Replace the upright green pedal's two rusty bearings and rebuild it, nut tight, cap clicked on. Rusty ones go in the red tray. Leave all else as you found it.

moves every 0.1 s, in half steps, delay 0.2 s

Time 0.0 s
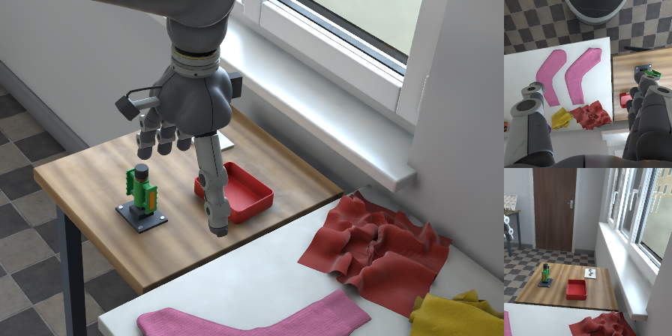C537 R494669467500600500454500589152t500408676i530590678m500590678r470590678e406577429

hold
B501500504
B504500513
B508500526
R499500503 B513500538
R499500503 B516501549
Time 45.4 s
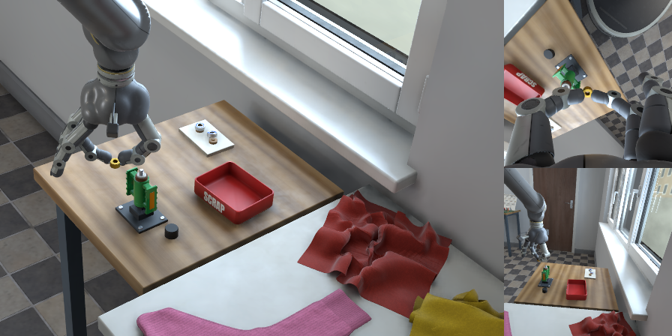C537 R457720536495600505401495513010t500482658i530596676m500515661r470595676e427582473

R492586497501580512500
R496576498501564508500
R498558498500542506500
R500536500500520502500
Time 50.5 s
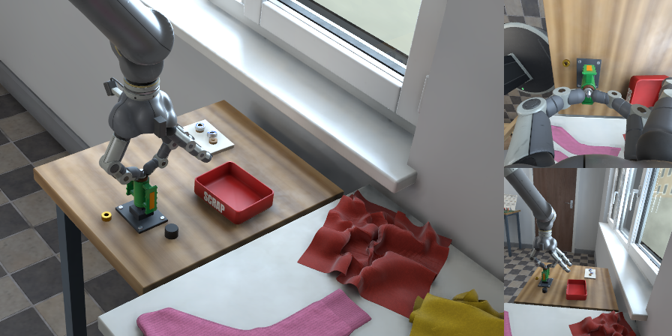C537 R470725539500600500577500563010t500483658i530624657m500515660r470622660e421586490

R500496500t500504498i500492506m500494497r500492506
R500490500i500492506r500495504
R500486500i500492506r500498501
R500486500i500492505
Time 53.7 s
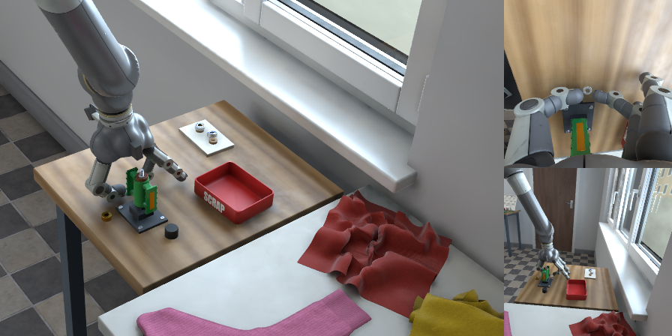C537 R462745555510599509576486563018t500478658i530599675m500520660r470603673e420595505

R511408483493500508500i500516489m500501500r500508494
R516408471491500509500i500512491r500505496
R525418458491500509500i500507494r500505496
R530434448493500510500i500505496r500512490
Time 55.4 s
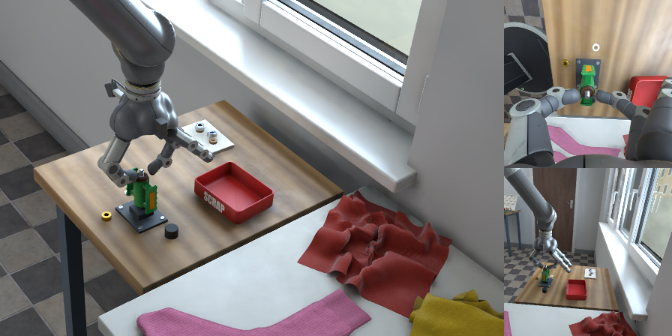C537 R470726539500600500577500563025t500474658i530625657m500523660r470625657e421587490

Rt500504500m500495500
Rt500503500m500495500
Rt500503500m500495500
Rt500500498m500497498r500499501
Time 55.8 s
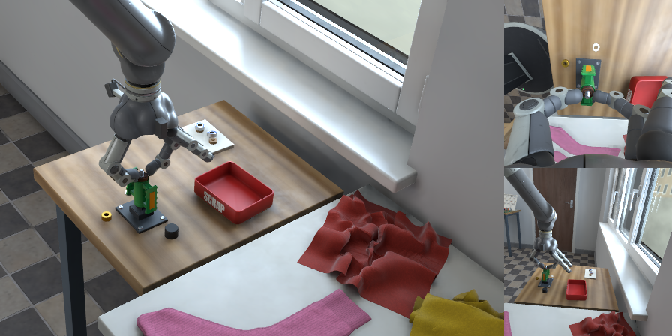C537 R470726539500600500577500563015t500479658i530625657m500518660r470625657e421587490

Rt500502497i500497503m500495496r500496503
R500500500t500504496i500492506m500493495r500493506
R498486500i500492506r500493506
R500472500t500505498i500492506m500492497r500492506
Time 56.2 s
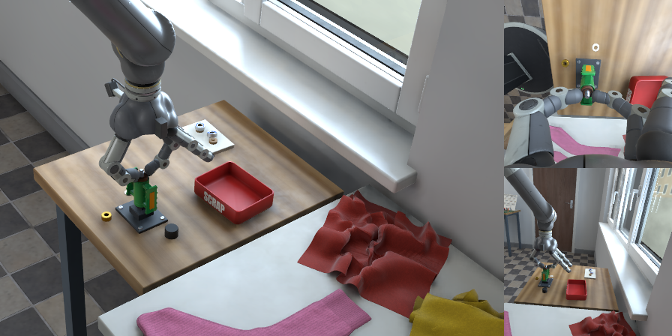C537 R471726539500600500577500563014t500479658i530623658m500516660r470622659e421587490

R506462500500506500500i500492506r500492506
R516462505500516500500i500492505r500492506
R537478513500534500500i500492505r500492505
R561498521500554500500i500492505r500492505
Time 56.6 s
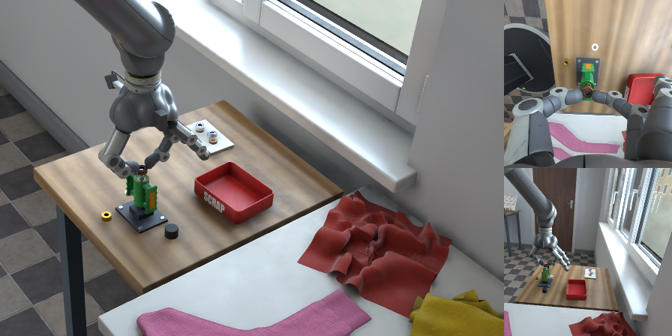C537 R471719540500600500580500561014t500479658i530613666m500516660r470613666e419585487

R576516524500572500500i500492505
R582522526500586500500i500492505r500493504e527546564
R580526526500590500500i500492504
R576530526500590500500
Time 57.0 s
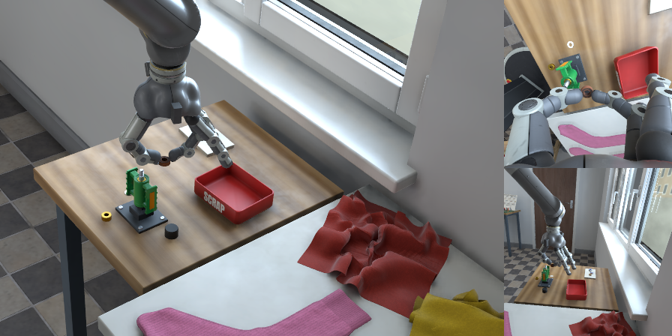C537 R485720544499600500598501519014t500479658i530603672m500516660r470605672e425592498

R576534524500588498500r500497501
R574534524500582498500i500497501
R561530521502562498500r500497501
R543526513502542498500r500496501
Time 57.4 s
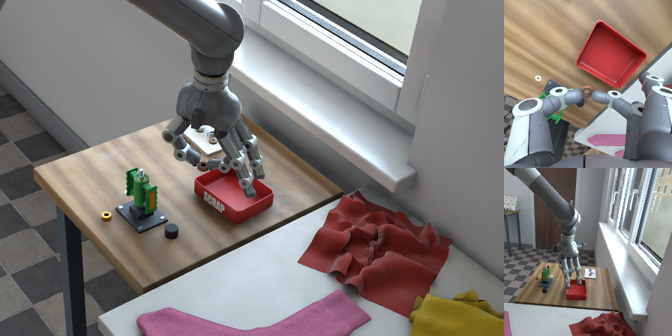C537 R502727550499600499588500452014t500479658i530597675m500516660r470599675e432605511

R525520508500526498500
R516514505500514498500
R506506502502506498500
hold
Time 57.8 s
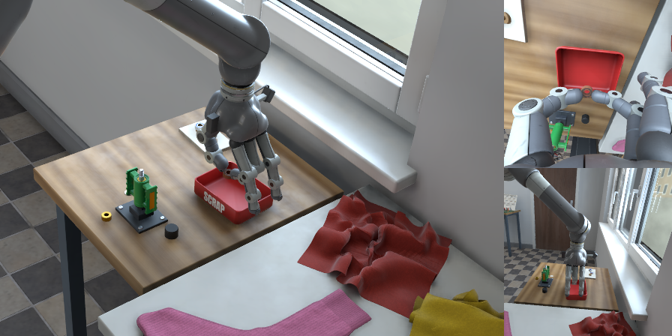C537 R511732553499600500570500428014t500479658i530595676m500516660r470595676e435612516

hold
hold
R496514500
R492528495
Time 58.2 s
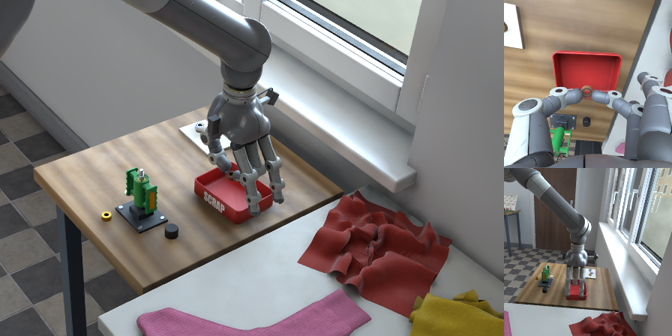C537 R511732553500600500569500427014t500479658i530595676m500516660r470594676e435612516

R494542498
R498544498
R500536500
R500524500500502500500
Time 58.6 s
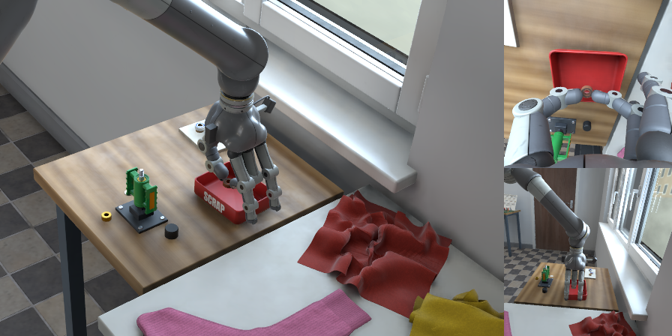C537 R510739553500600500569500427014t500479658i530595676m500516660r470594676e437615517

R500510500
hold
hold
R500500500500498500500t500504498m500494497
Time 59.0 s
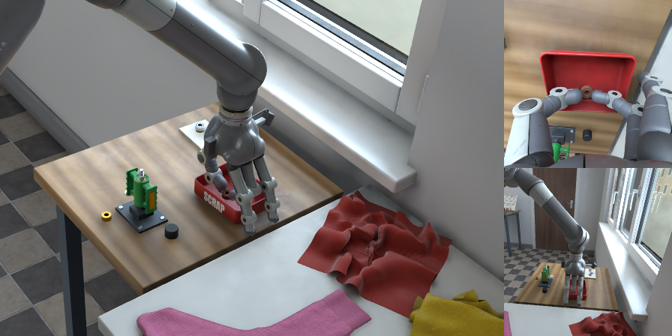C537 R510744552500600500568500427014t500479658i530595676m500516660r470594676e438617518

R500500500t500501499m500498499
R500500500500498500500t500499500m500501500
R500496500t500498500m500502500
R500484500t500496500m500504500
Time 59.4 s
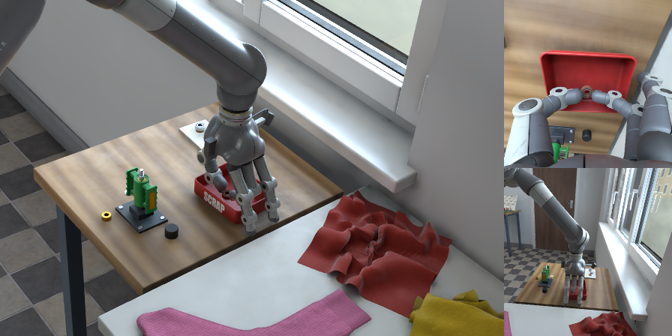C537 R510744553500600500569500428014t500478658i530595676m500516660r470594676e438617518

R498470498t500491500i500511494m500510500r500511495
R486456495500486500500t500491500i500517491m500512500r500516491
R469446490500464500500i500517491r500521488
R447440484500440500500i500515490r500519487
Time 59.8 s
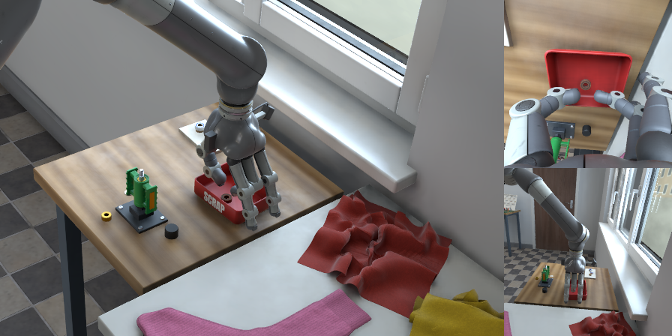C537 R509738552500600500572500431029t500472658i530603672m500524660r470603672e436613516

R429440478498420500500i500514490r500514490
R422442474498408500500i500511491r500508493
R418448474500404502500i500507494r500505496
R414456471498404502500i500502498
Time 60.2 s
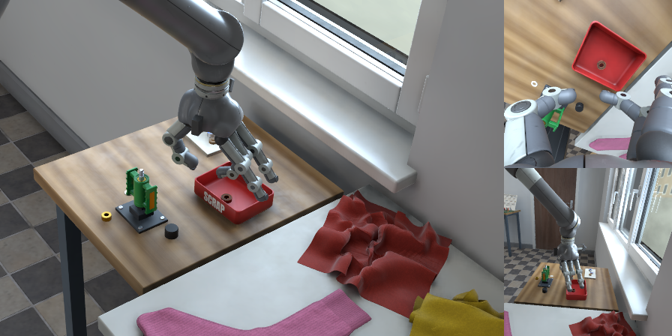C537 R495725548501600500598499481038t500468658i530622659m500530660r470622659e427597504

R412464471498408502500
R420480474498424502500i500503497
R436498477498442502500i500505496
R459524487498462502500
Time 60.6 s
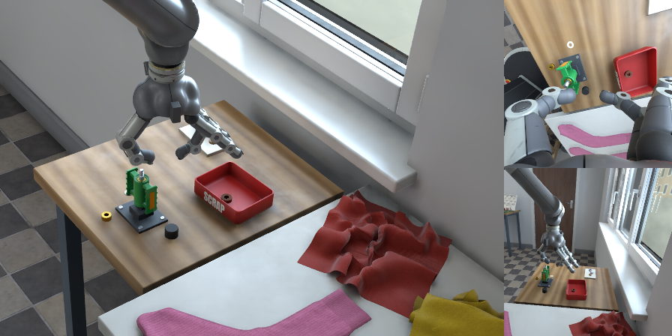C537 R476717541501600501588499547038t500468658i530621660m500530660r470625657e420586489

R480544494500480502500
R494554500500492502500
R500552498
R498540500
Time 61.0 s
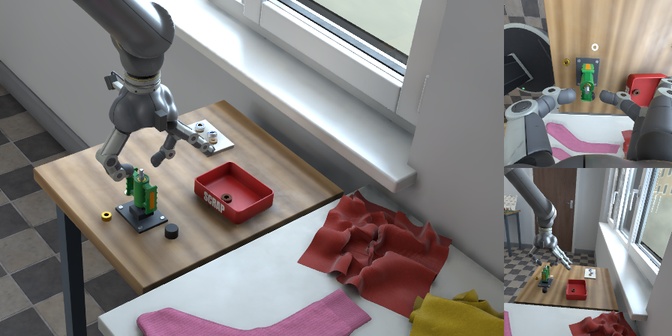C537 R471725539500600500577500564038t500468658i530623659m500530660r470625657e421587490

R500524500
R500510500
R500504500
hold
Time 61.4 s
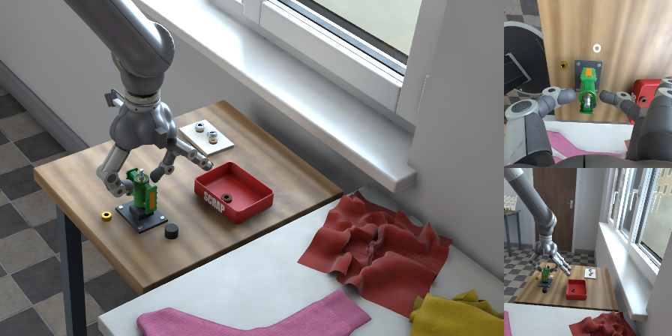C537 R470731539500600500577500564038t500468658i530623658m500530660r470625657e423589494

hold
Rt500505500i500502498m500495500
Rt500512500m500488500
R500498500t500512500m500488500
Rt500510500i500502498m500493500
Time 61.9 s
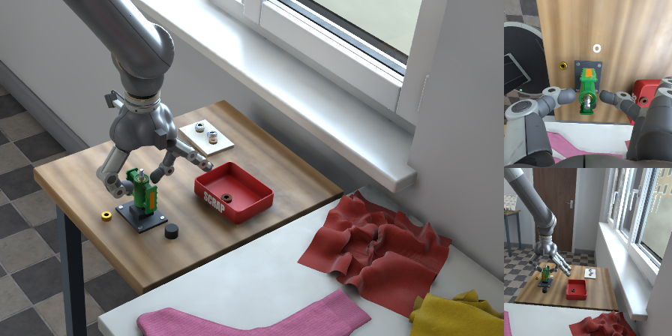C537 R470732540500600500577500563034t500470658i530623659m500528660r470625657e423589494

Rt500497499i500502498m500497498
Rt500499497i500499500m500492495r500496504
Rt500502496i500495504m500488493r500493506
Rt500505496i500493506m500489494r500493506
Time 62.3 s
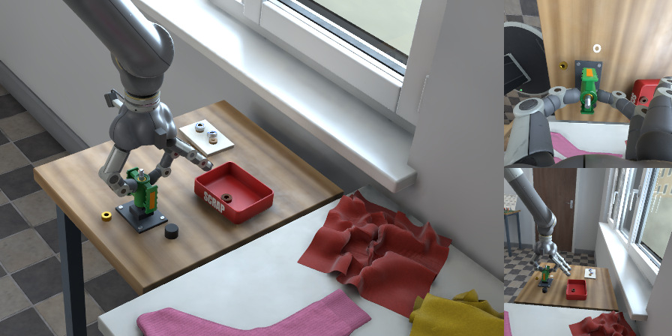C537 R470731539500600500577500563025t500475659i530622660m500523661r470625657e423589493

R500496500t500508497i500494505m500489495r500492506
R500484500i500495504r500492506
R500468500i500495503r500492506
R500450498r500492505
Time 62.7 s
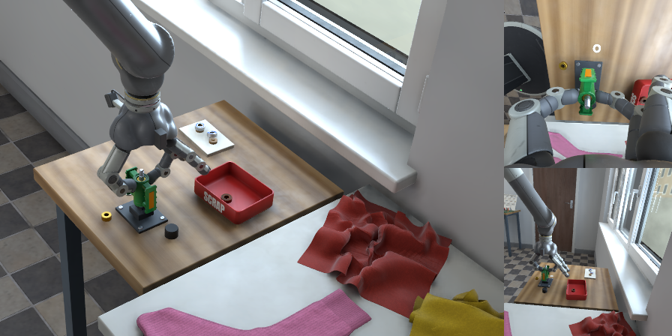C537 R470731540500600500577500563023t500474657i530613667m500520659r470616664e422588493

R500440500i500498501m500488495r500492505
R500436500i500494503r500493504
R498438500i500493504r500492504
R494444504
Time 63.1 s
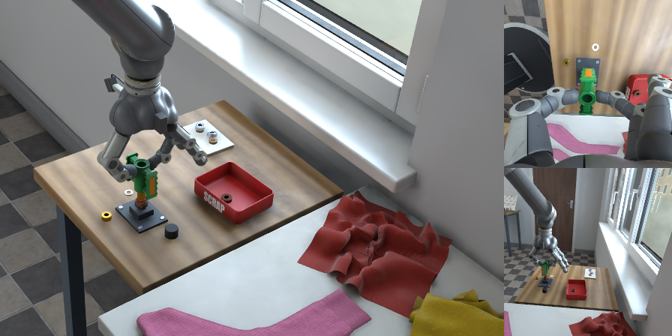C537 R470720539500600500577500563023t500475657i530608670m500520660r470606671e418584486

R485454511i500494503r500494503
R464478527r500494503
R441506541
R432538545i500496502
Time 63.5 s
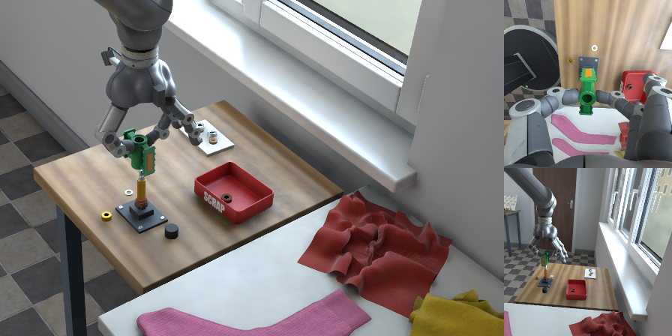C537 R468708541500600500577500563023t500475657i530600674m500520660r470599674e414581482

R436564543
R449584534
R464594523
R479588512
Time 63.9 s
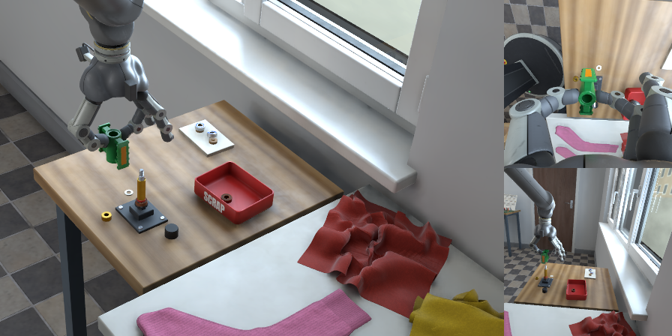C537 R454719551500600500577500563023t500475657i530596676m500520660r470595676e413585491

R492574505
R498552502
R500530500
R500512498
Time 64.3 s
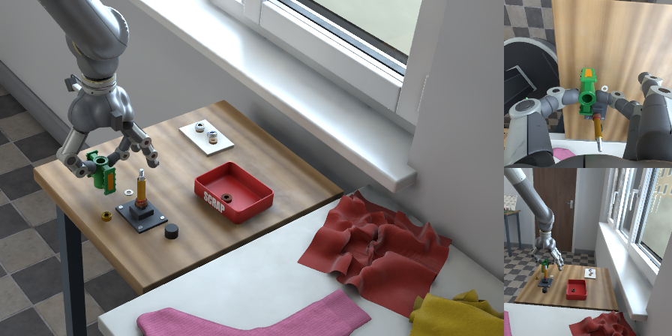C537 R450737553500600499577501563023t500475657i530596676m500520660r470595676e416592501

hold
hold
hold
Rt500503499m500494498
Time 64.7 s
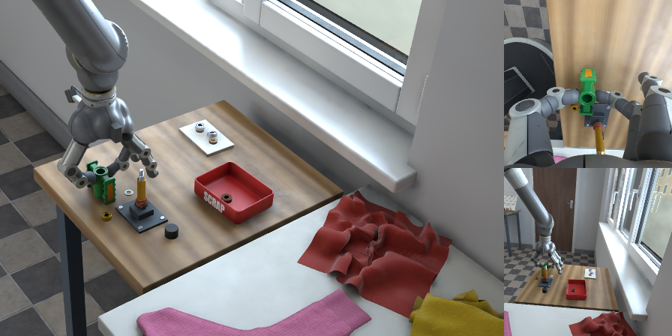C537 R450739553500600500577500563023t500475657i530596676m500520660r470595676e417592502

R500498500500498500500t500500501m500499500
Rt500498500m500501500
Rt500497499m500502499
Rt500497499m500502499
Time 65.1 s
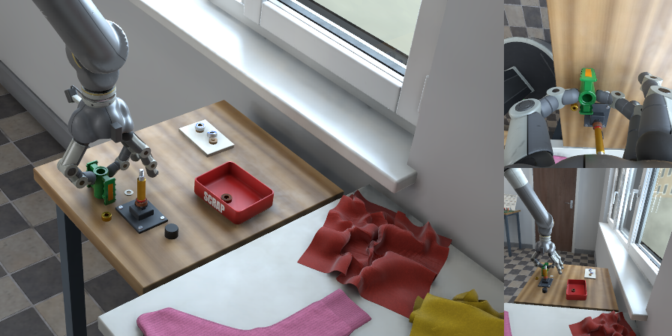C537 R450739553500600500577500564025t500473658i530596676m500522661r470595676e417592502

R500498500
R500484500
R502470498500502500500t500501500i500512494m500502500r500512494
R511458493i500517490m500502500r500518490
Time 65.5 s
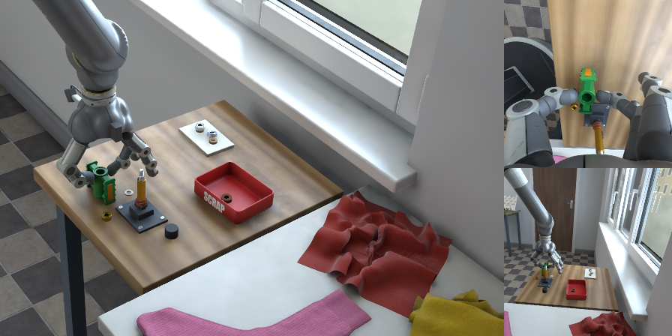C537 R450738553500600500577500564029t500471657i530596676m500523660r470595676e416592501

R523452486i500521487r500519489
R544448471t500501501i500517487r500515490
R564448457i500512490r500512491
R570454451
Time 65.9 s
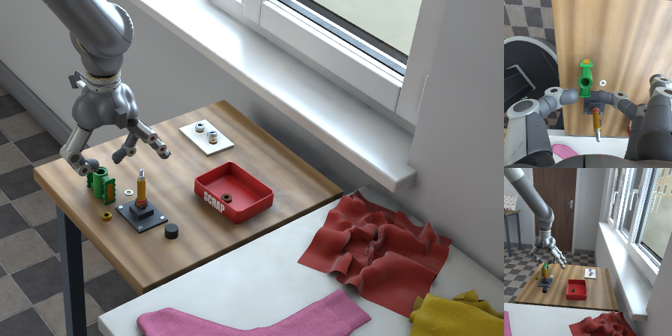C537 R455728550500600500577500564030t500472657i530618663m500525660r470615665e416587494

R566464455i500508493r500505495
R549492468r500504496
R529520482i500505496r500504496
R513542493i500502498r500503497
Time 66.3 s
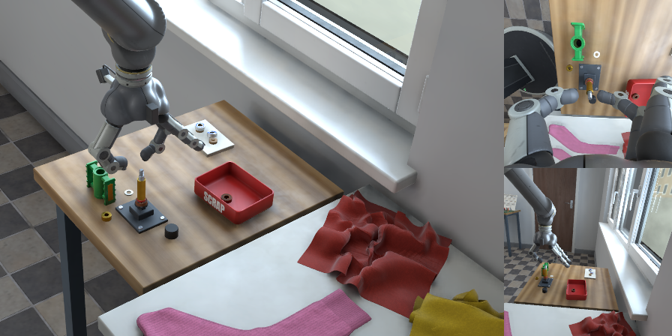C537 R469720540500600501577500563030t500472658i530623659m500525660r470620661e419585487

R502550498
R498542500
R498526500r500503497
R500510500r500503497
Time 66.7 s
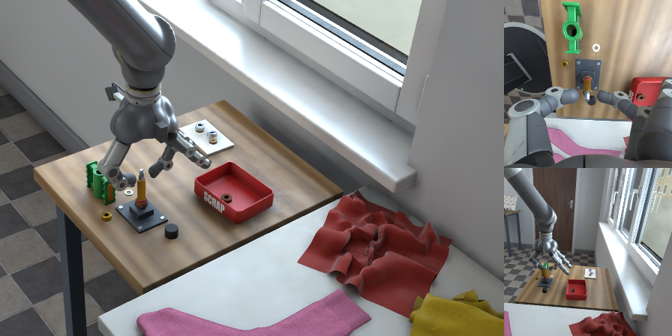C537 R470730540499600500577501563030t500472658i530624657m500525660r470619662e423588492

Rr500503497
R500500500r500503497
hold
Rt500504500m500496500r500508493
Rt500512500m500488500r500509492
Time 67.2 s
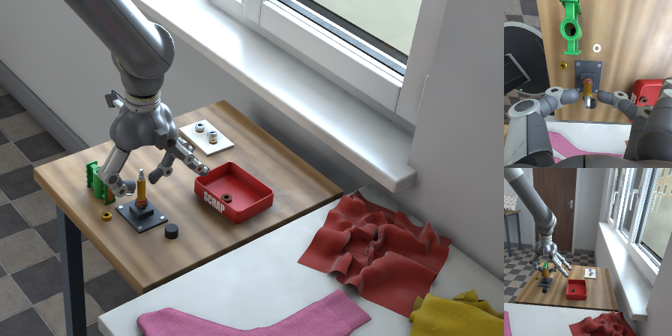C537 R470731539500600500577500563030t500472658i530625657m500525660r470616665e423589493

Rm500488500
Rt500500499m500499499
Rt500500499i500497503m500498498r500503497
Rt500501497i500493506m500495496r500499501
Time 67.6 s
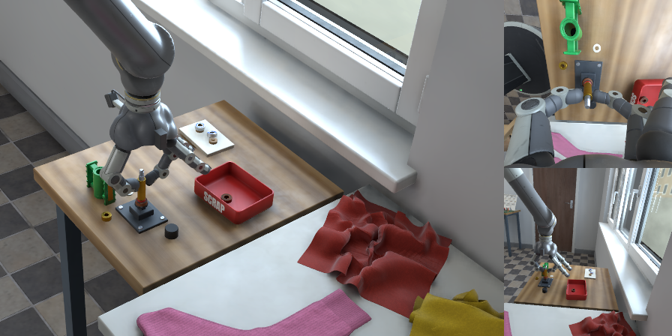C537 R470731539500600500577500563013t500481658i530625657m500517661r470620661e423589493

R500498500t500504498i500493506m500493497r500495504
R500486500t500504498i500492506m500494498r500493505
R500472500t500504499i500492506r500493505
R500456500i500492506m500495498r500493505
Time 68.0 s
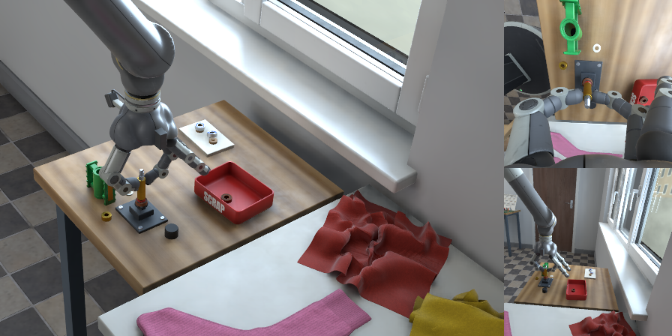C537 R470730540500600500577500563011t500480657i530618663m500515658r470615665e423588492

R500446500t500504499i500492505m500494498r500492505
R500442500t500504498i500492505
R500442498i500492505m500493497
R503450492500504500500t500505498i500492505r500496502
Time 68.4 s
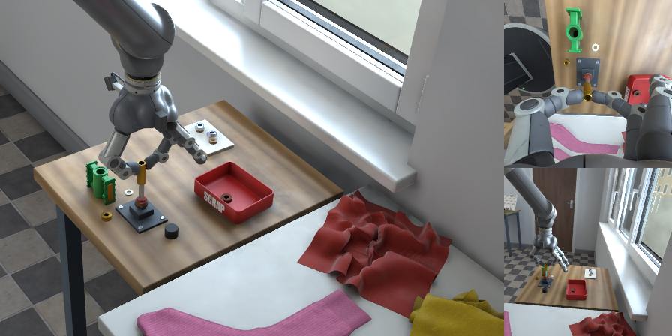C537 R470719540500600500577500564011t500481657i530608670m500515659r470606671e419584486

R505464482500508500500i500493504r500495502
R511498467498514500500
R516532453498520500500r500495502
R518560445500528500500r500495502
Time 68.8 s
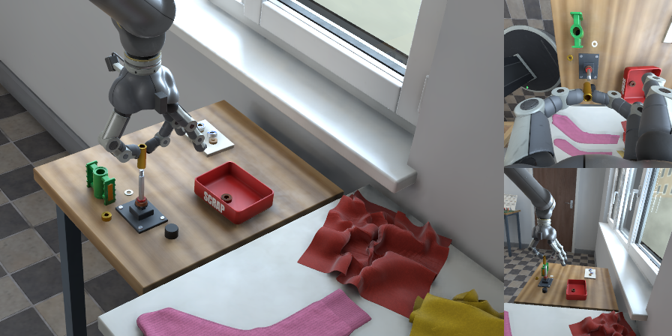C537 R472712535500600500581500559010t500481657i530600675m500515659r470600674e416582481

R518572443500532500500
R516580445500534500500
R514580451500532500500
R511570463500524500500
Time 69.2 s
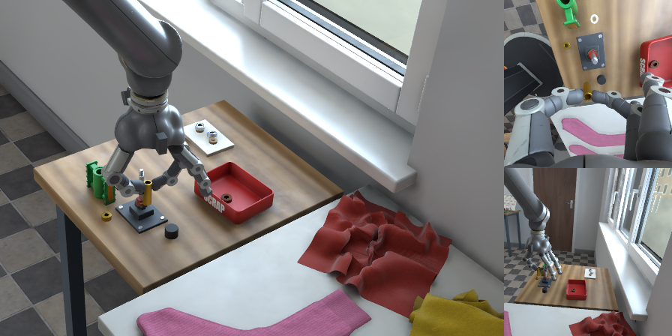C537 R476728523500600500592500538010t500482657i530599675m500515659r470596676e422585485

R506558476500516500500
R503540490500510498500
R500524498
R500510500
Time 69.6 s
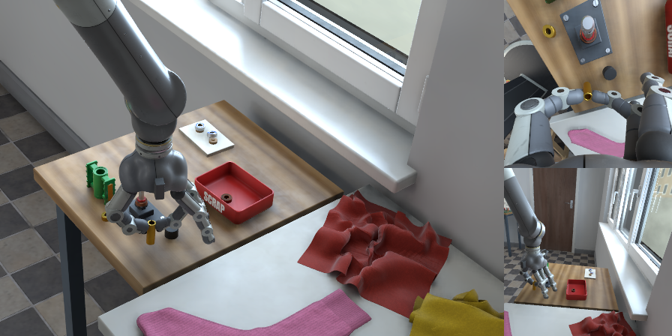C537 R477741518500600500597500525010t500482657i530599675m500515659r470595676e429590491

Rt500502499i500499500m500495498
Rt500501500i500501499m500497499r500503499
Ri500503498r500507497
Rt500501500r500505498
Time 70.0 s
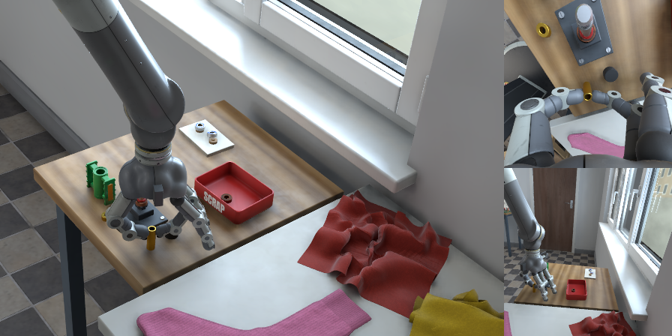C537 R477742518500600500597500524010t500481657i530598675m500515659r470596676e430590491

R500500500500498500500t500501500i500500501m500499500r500499500
Rt500500499i500498501m500501500r500495502
R500500500500498500500t500498500m500502500
Rt500496500m500503500
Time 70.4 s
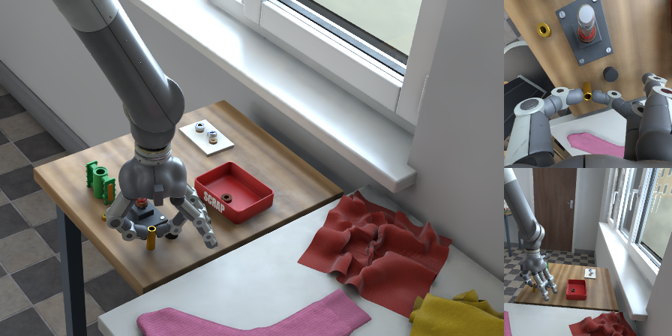C537 R477742518500600500597500525012t500481658i530600674m500516660r470598675e430590491

Rt500497500
R500498500
R500484500500502500500i500503499m500502500r500503499
R498466502500500500500
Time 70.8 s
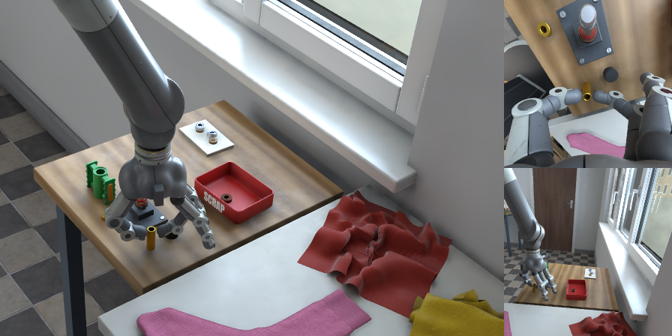C537 R477742518500600500597500526018t500478658i530598675m500518660r470596675e430590491

R495448512500480500500i500510494r500511494
R492436527500456500500i500515491r500516490
R486430551500430500500i500515490r500516490
R479430569500412502500i500514490r500514490
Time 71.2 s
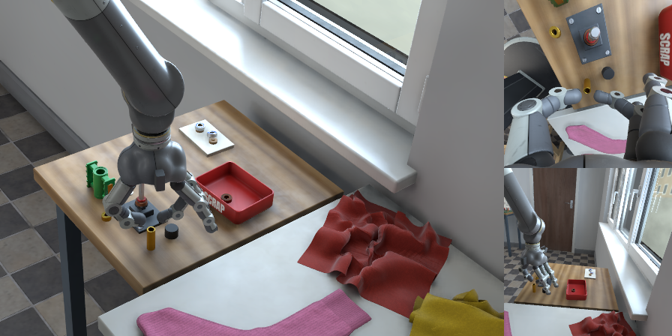C537 R476731521501600500591499541019t500477657i530608670m500520660r470606671e424585486

R476444574498412502500i500509492m500501500r500511492
R478464571498426500500i500509492r500509493
R484498551500452500500i500505496
R492530527502474500500i500505496
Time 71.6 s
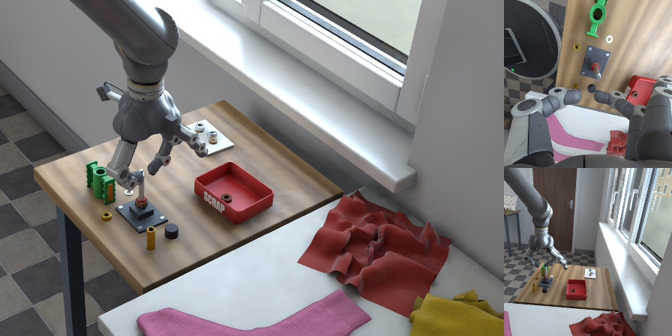C537 R471719536500600500549500587020t500477657i530620662m500520660r470621660e421583483

R499552510502490500500i500505496
R500562502500498502500r500501499
R498562500
R500558500
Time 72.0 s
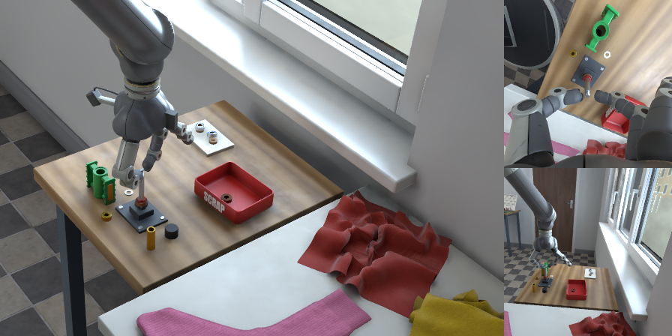C537 R470729540500600500538500592020t500477657i530624658m500521660r470624658e425588489

R500542498
R500526498
R500512500
R500504500
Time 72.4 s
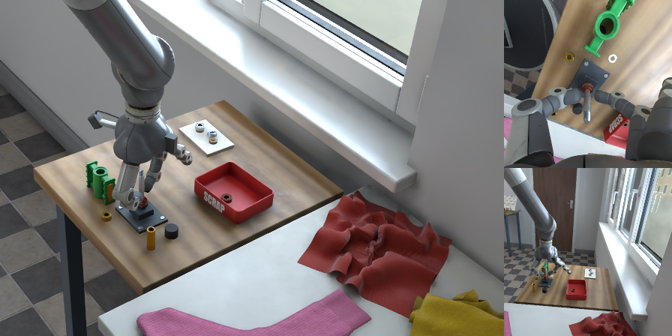C537 R470738539499600500538501592020t500477657i530625657m500521660r470624657e429592494

hold
hold
Rt500505500m500495500
hold
Rm500495500
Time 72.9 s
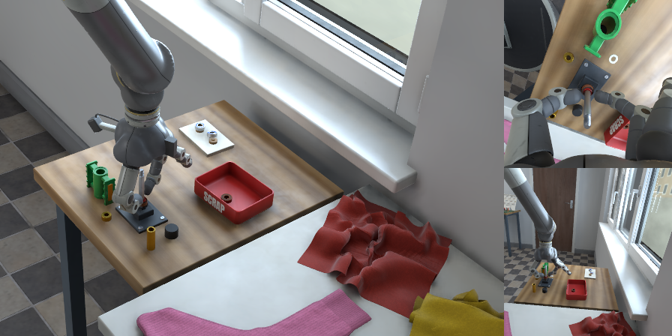C537 R470739540500600500539500592019t500478657i530625657m500520660r470624657e429592495

Rt500503500m500495500
Rt500503500m500495500
Rt500503500m500495500
Rt500499500m500499500
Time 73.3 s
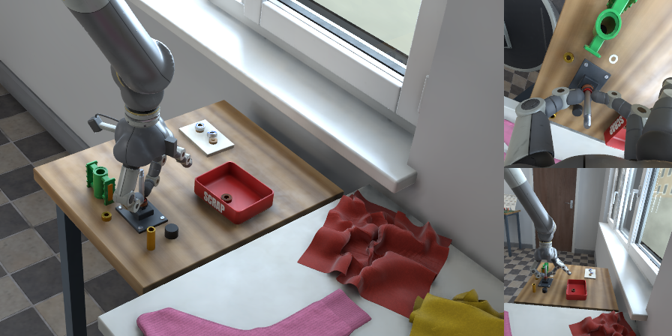C537 R470739540500600500539500592009t500482658i530625657m500514660r470624657e429592495

Rt500501499i500497503m500496498r500497502
Rt500502498i500493506m500494496r500493506
Ri500493506r500492506
R500492500t500504498i500492506m500493496r500492506
